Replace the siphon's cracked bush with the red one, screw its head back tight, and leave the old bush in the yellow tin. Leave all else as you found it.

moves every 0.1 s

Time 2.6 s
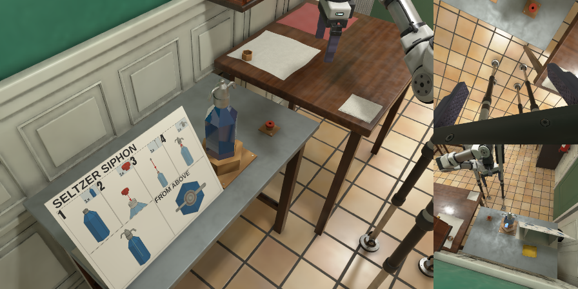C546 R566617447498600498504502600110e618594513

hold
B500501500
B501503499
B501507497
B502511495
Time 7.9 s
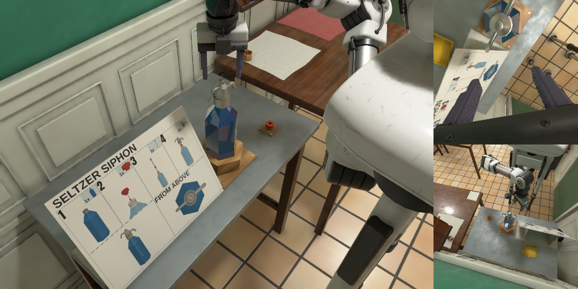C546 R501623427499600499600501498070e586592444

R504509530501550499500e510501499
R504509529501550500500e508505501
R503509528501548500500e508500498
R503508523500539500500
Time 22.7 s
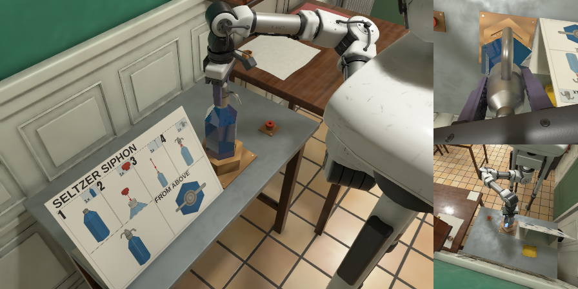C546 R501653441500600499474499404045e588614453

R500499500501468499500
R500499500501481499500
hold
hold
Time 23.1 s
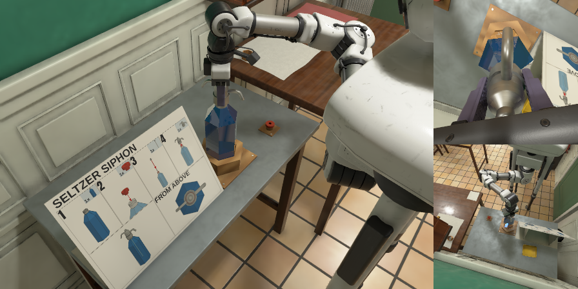C546 R501653441500600500497500400045e587617454

hold
R500499500501500500518
hold
hold
R500500500
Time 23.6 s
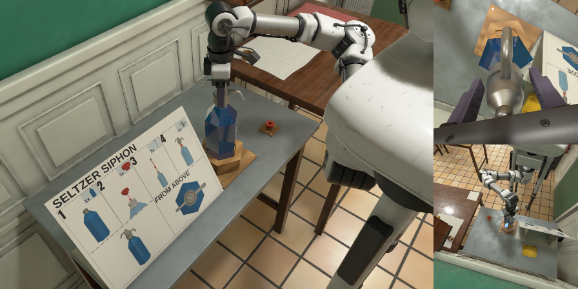C546 R501652441500600500497500400063e587617454

hold
hold
R500496500
R500488500
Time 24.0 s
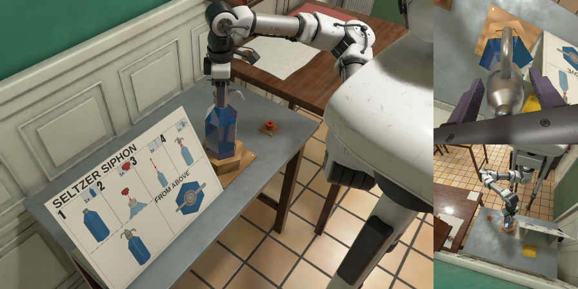C546 R501652441500600500497500400063e587617454

R500475500500501500500
R500461500500503500500
R500460500500513500500
R500471500500529500500e501470490
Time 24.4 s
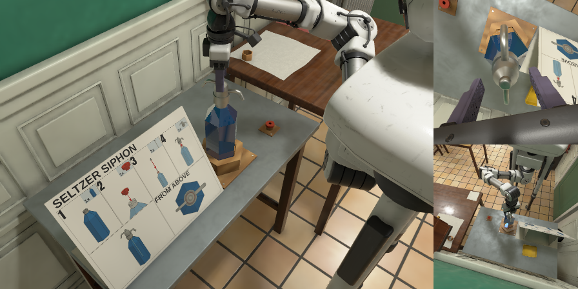C546 R501638441500600500485500401063e585610452

R500486500500545500500e506470488
R500495500500556500500e508470486
R500499500500561500500e508472485
R500500500500562500500e505484491
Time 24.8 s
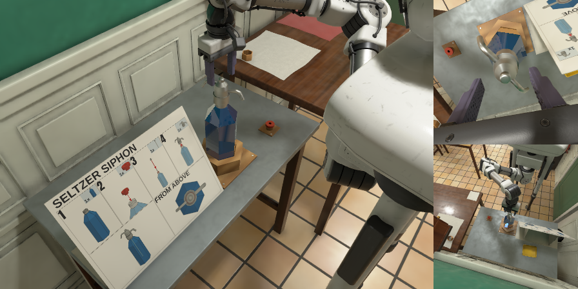C546 R501635441500600500419500441063e588598447

R500500500500562501500e502496497
R500500500500562501500e501499499
R500500500501562500500e500500500
R500500500501562500500e499502501
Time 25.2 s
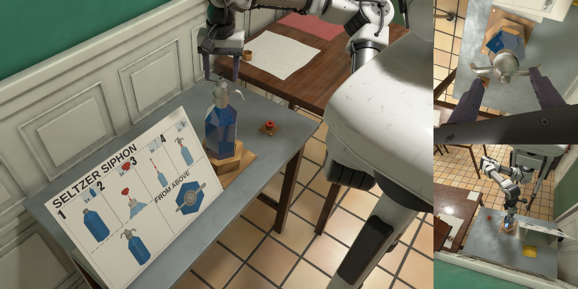C546 R501635441500600500403500524063e588596446

R500501500500562500500e500501500
R500500500500562501500e501500500
R500500500501562500500e500501501
R500500500501562500500e500501501
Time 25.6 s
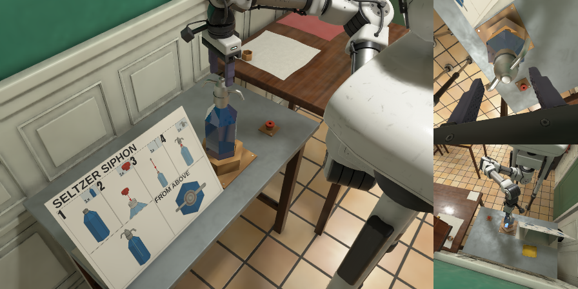C546 R501635441500600500456500590063e588596446

R500500500500563500500e501499499
R500500500500563501500e501501500
R500505500501556500500e501501500
R500514500501544500500e501510505
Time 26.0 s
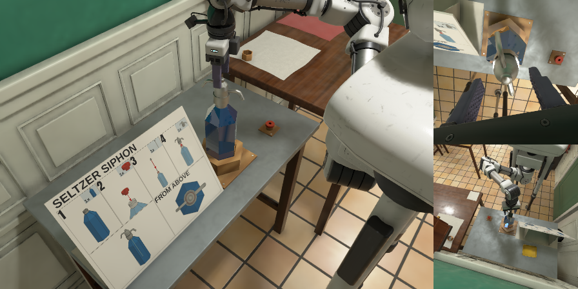C546 R501637441500600500536500593063e588597446

R500525500500529500500e502515507
R500536500500514500500
R500536500
R500528500
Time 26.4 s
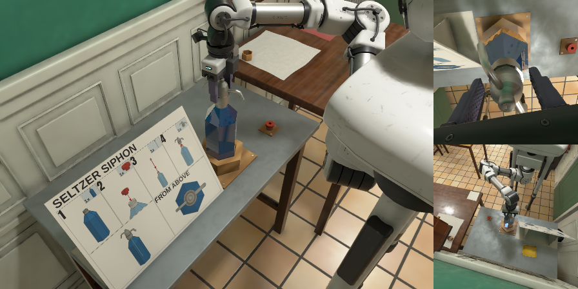C546 R501650441500600500553500585063e589602449

R500516500
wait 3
R500500500500500500460
R500500500500500500460
R500500500500500500460
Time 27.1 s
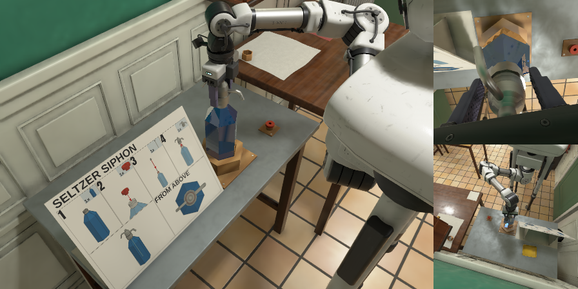C546 R501653441500600500553500585063e589604449

hold
hold
R500500500500500500460
R500500500500500500490
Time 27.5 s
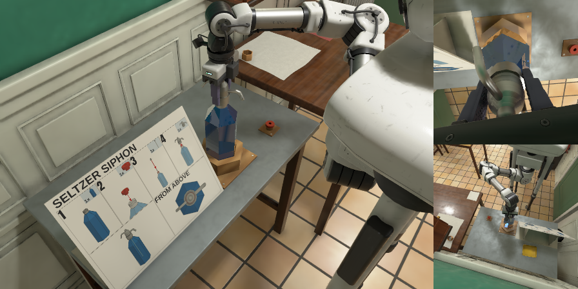C546 R501653441500600500553500585045e590604449

R500500500500500500490
R500500500500496500490
R500500500500490500500
R500500499500478500500
R500500499499464500500
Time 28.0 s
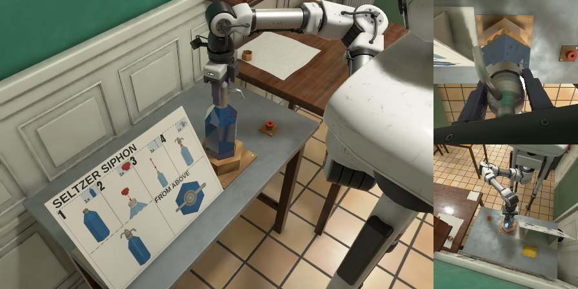C546 R501653441500600500539500592045e589606450

R500500499499453500500
R500500499499447500500e496515506
R500500499499446500500e498506502
R500500499499445499500
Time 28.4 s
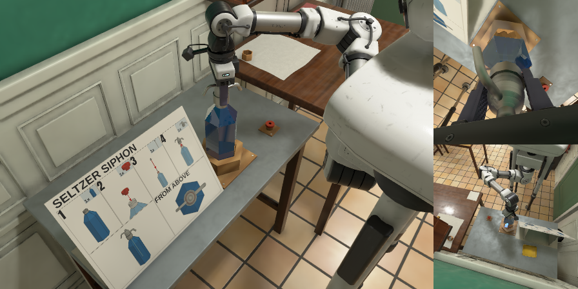C546 R501652441500600500470499596045e588611452

R500500500499445499500e499500500
R500500500499445499500e499499500
R500500499499445499500e501493498
R500500499499445499500
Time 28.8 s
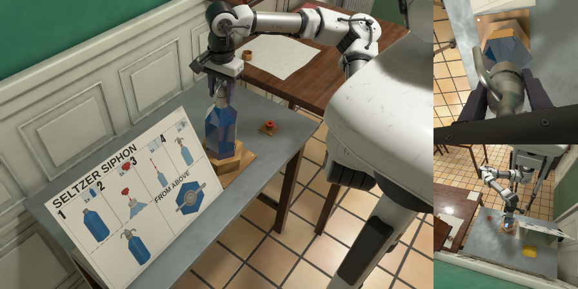C546 R501652441499600501412499547045e588611452

R500500499499445499500e499499500
R500500500499445498500e498501501
R500500500499445498500e499493498
R500500500499445498500e498498500
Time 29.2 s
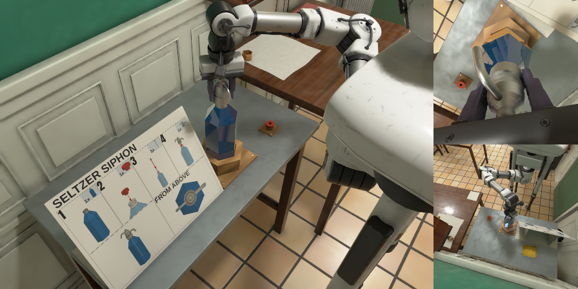C546 R501652441499600500404499472045e588612452

R500500500500445498500e498500501
R500500500500445498500e498500501
R500500500500446498500
R500500500500448499500
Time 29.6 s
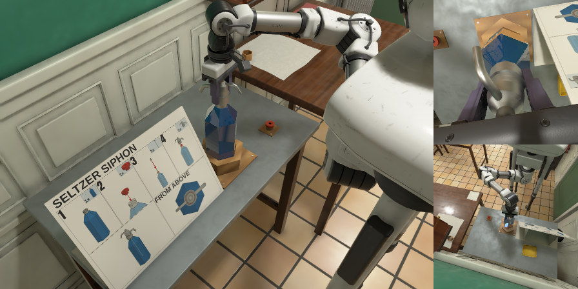C546 R501652441499600500451499413045e588613453

R500500500501456499500
R500500500501469499500
R500500500501483499500
R500500500501493499500
